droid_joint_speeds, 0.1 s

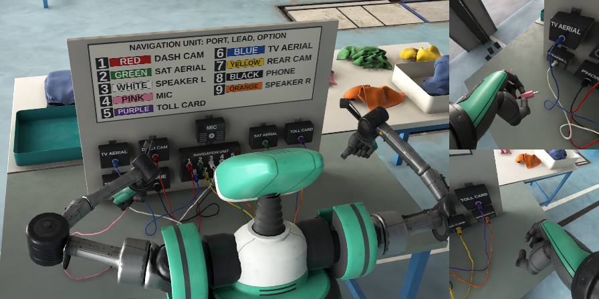R joints 145 93 -110 117 -99 91 -98, 456 -397 255, 11 40 -91, 62 -75 -25, 9, tips 18 30 107, 17 65 108, 6 43 74, -10 41 66, -21 39 60. L joints 124 72 -106 128 -111 92 -51, 480 267 173, 23 -29 -93, -40 -90 18, 1, tips 17 -35 105, 20 -57 107, 6 -45 63, -11 -43 56, -22 -42 51. Torso joints 203. Base. Camera -833 367 1272, 79 -23 -57, -25 -97 3

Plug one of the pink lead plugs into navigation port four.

[0.02, -0.01, 0.02, -0.01, 0.01, 0.02, 0.00, 0.90, 0.000, 0.000, 0.000, 0.000, 0.000, 0.000, 0.000, 0.000, 0.000, 0.000, 0.000, 0.000, 0.000, 0.000, 0.000, 0.06, -0.92, 0.08, -0.20, 0.45, 0.18, 0.85, 1.00, 0.000, 0.000, 0.000, 0.000, 0.000, 0.000, 0.000, 0.000, 0.000, 0.000, 0.000, 0.000, 0.000, 0.000, 0.000, -0.008, 0.000, 0.000, 0.00]
